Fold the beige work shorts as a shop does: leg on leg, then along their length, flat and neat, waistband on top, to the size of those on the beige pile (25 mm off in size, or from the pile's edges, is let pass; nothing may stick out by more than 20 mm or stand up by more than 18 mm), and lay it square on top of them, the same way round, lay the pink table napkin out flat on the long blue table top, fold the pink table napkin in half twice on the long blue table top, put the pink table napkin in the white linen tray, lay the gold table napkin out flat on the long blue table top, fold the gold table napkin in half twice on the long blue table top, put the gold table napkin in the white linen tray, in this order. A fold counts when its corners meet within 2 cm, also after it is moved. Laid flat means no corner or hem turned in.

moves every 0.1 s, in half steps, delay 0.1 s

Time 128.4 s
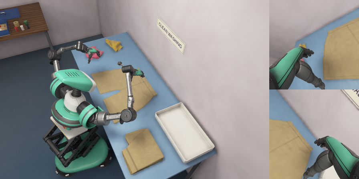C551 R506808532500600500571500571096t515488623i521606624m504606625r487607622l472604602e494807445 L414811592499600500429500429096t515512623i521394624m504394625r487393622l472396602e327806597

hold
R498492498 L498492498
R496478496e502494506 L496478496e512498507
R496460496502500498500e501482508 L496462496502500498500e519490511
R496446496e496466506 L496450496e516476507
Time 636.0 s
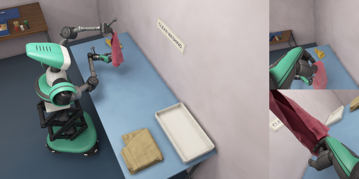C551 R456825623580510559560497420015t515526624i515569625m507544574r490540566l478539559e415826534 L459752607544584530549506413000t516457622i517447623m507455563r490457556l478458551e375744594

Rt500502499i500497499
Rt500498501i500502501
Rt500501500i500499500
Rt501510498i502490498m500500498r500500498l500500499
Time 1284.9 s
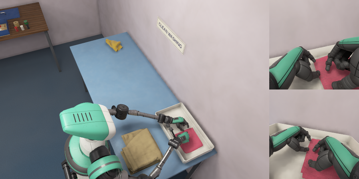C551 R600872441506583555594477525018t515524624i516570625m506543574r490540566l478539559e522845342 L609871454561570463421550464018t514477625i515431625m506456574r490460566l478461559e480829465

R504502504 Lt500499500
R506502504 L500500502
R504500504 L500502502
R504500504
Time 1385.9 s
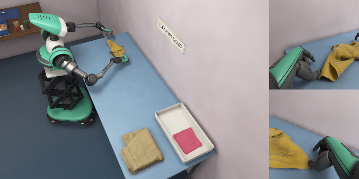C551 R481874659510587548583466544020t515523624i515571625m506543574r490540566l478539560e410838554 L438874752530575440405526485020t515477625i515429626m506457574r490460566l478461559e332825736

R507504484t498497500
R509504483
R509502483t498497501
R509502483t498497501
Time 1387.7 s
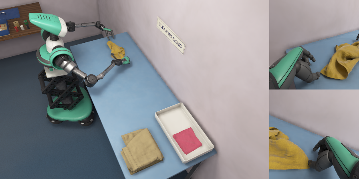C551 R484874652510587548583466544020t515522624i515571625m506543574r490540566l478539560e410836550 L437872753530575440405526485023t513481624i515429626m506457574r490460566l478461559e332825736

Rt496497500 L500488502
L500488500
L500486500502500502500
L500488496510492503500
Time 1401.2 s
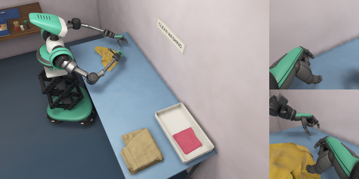C551 R459863668466579551563479574043t515507624i515587625m506543574r490540566l478539560e412836556 L476858707546584472413537469043t515493625i515414626m506457574r490460566l478461559e350811728

hold
hold
B492499500
B477498500
B461497500
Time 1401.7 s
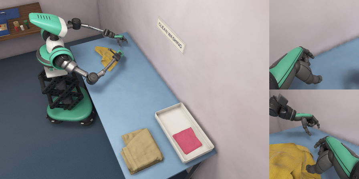C551 R459863668466579551564479574043t515507624i515587625m506543574r490540566l478539560e411836556 L476858706546584472413537469043t515493625i515414626m506457574r490460566l478461559e350811728

B452496500
B451496500
B459496500
B474498500
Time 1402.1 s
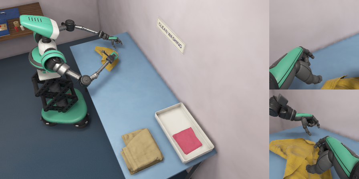C551 R441862658466579551563479574043t515507624i515587625m506543574r490540566l478539560e395836547 L459857696546584472413538469043t515493625i515414626m506457574r490460566l478461559e334811719

hold
hold
hold
hold
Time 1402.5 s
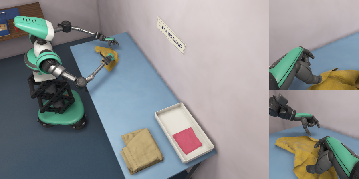C551 R436863655466579551564479574043t515507624i515587625m506543574r490540566l478539560e390836543 L453858693546584472413537469043t515493625i515414626m506457574r490460566l478461559e328811715

hold
hold
hold
hold
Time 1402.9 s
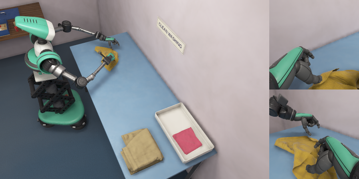C551 R436863655466579551563479574043t515507624i515587625m506543574r490540566l478539560e390836543 L453857693546584472413537469043t515493625i515414626m506457574r490460566l478461559e328811715

hold
hold
hold
R496498498502498498500 L498498502500502500500
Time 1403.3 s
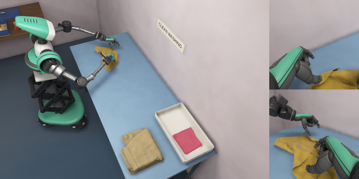C551 R437863655466579551564479574043t515507624i515587625m506543574r490540566l478539560e390836543 L454858694546584472413537469043t515493625i515414626m506457574r490460566l478461559e328811715

R494500498502498494500t500501500i500498500 L496498506
R494500498501498492500t500504500i501495500r500500499l500500499 L495496508502504500500
R492498497503496492500t500501500i500499500r501500500l501500500 L493496508502506500500
R492498497503496492500 L493494510502506500500
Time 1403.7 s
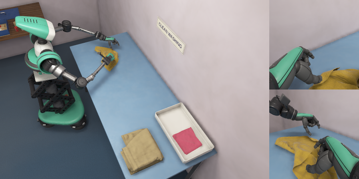C551 R436863655468580551562476575041t515508624i515585625m506543574r490540566l478539560e389836542 L453858694545584471412537470043t515493625i515414626m506457574r490460566l478461559e328810716

R492500497503496492500t499500500i500499500 L493496510502506500500
R492500497503496492500t500501500i500499500 L495496508500506500500
R492500497503496492500r499500500 L493498508500506502500
R490500499503496492500 L493496508502506502500
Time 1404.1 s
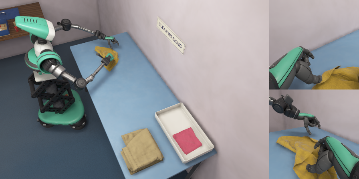C551 R434863654471580552558471576040t515509624i515584625m506543574r491540566l479539560e388837540 L452857696544585471411538474043t515493625i515414626m506457574r490460566l478461559e327806717

R490500499503494492500 L493494510502506500500
R492500497503494492500i500499500 L495494512502504500500
R492498497505496492500t500504500i500495500m500500499r500500499l500500499 L495498512502504500500
R492500497505496490500t500499500i500499500m499500500r501500500l500499500 L495498510502506500500
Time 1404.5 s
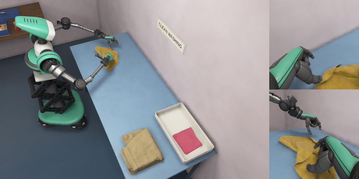C551 R433863654474581553554466577039t515510624i515584625m506543574r490540566l479539560e387838539 L450856699543585470410537478043t515493625i515414626m506457574r490460566l478461559e327803718

R490500497503496490500t500501500m500500501r501500500l500499500 L493498510502506500500e494504504
R490500499503494492500i500500501m500500501r500500501l500500501 L493496510502506500500e494498504
R490500499505494490500t500502500i500497500r499500500l500501500 L495494508502508500500e494504504
R492502499505494490500t500507500i500492500m500500498r499500499l500501499 L495496508500508500500e494516504
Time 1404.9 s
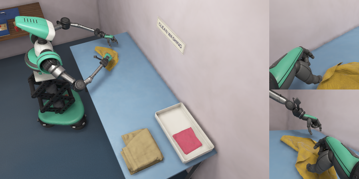C551 R431863653479581555548459578037t515511624i515582625m506543575r491540566l479538560e385839537 L449856701542586469409538483043t515493625i515414626m506457574r490460566l478461559e326804719

R492500499505496490500t500502500i500498500m500500499r500500499l500500499 L495498508502508502500e492520503
R490500499503494490500r500500501 L493496510502508500500
R490502497505494488500t500499500m500500501r500500501 L491498511502508500500
R492502499505492486500l500500501 L493498510502508500500
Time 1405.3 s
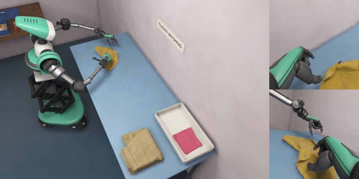C551 R429864653483580557541453578032t515514624i515578626m506543574r490540566l478539559e384841536 L448855703539586468408538489043t515493625i515414626m506457574r490460566l478461559e324808719

R490502499507492484500t500501500i500499500 L495496508502510500500
R490502499507492482500t500503500i500496499r500500499 L495498510502512500500
R490504501509490481500t500501500i500499500r500500499 L493498508502512502500
R492504503509492483500t500502500 L492498507502508500500
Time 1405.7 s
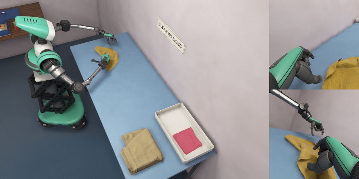C551 R427864652489579560531445578031t515515624i515577626m506543574r490540566l478539560e381843535 L447855705537587466408538496043t515493625i515414626m506457574r490460566l478461559e323812719

R492508503509494487500i500501500 L492498507502504500500
R492508503509496489500 L493500508
R492508505509496489500r500500501 L492500507
R494510504509496491500 L494502504
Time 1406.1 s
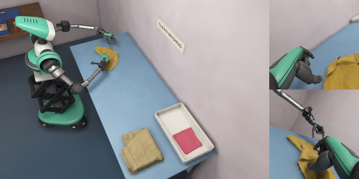C551 R426865653494576565521438575029t515516624i515577625m506543574r490540566l478539560e378848536 L445855707535587466407538500043t515493625i515414626m506457574r490460566l478461559e323813720

R494510504508498493500 L496502502
R494510504508498493500 L496502502
R496508504508498493500 L496502500
R496510504506498494500 L496504500
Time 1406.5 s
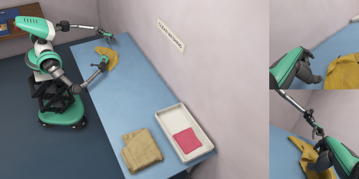C551 R425867654497572569515432572029t515516624i515577625m506543574r490540566l478539560e374852538 L444855707535587466407538500043t515493625i515414626m506457574r490460566l478461559e322813720

R498508504504500496500
hold
R500500500502500500500
hold
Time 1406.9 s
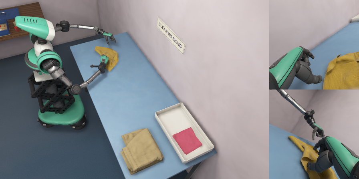C551 R425869655499570571513430570029t515516624i515577625m506543574r490540566l478539560e373854539 L444856707535587466407538500043t515493625i515414626m506457574r490460566l478461559e321813720

hold
R498500500
R498500502 L500500500
R496502504
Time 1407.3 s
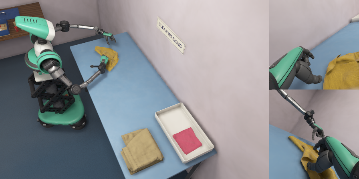C551 R425869655499570572513429569029t515516624i515577625m506543574r490540566l478539560e372854540 L444856707535587466407538500043t515493625i515414626m506457574r490460566l478461559e321813720

R496504506500498500500
R495504508
R495502508
R495502508
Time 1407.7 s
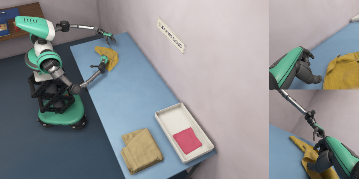C551 R424870657498570572512429569029t515516624i515577625m506543574r490540566l478539560e372855541 L444856707535587466407538500043t515493625i515414626m506457574r490460566l478461559e321813720

R495502510
R497500512e508494503
R497500512e508494503
R499500510e504498506
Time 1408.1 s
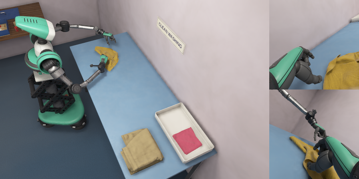C551 R423870659498570572512429569029t515516624i515577625m506543574r490540566l478539560e373855542 L444856707535587466407538500043t515493625i515414626m506457574r490460566l478461559e321813720

R497500510e501502508
R497498510
R497498512
R497500512
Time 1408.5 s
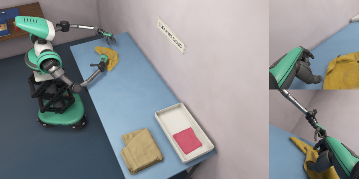C551 R422870661498570572512429569029t515516624i515577625m506543574r490540566l478539560e373855543 L444856707535587466407538500043t515493625i515414626m506457574r490460566l478461559e321813720

R497500512
R499498512
R501498510
R501498510
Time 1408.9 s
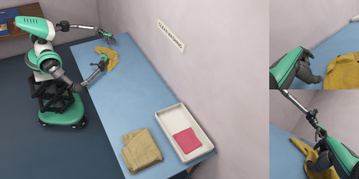C551 R422870664498570572512429569029t515516624i515577625m506543574r490540566l478539560e374855545 L444856707535587466407538500043t515493625i515414626m506457574r490460566l478461559e321813720

R499498512
R501498512
R501498512
R501498510
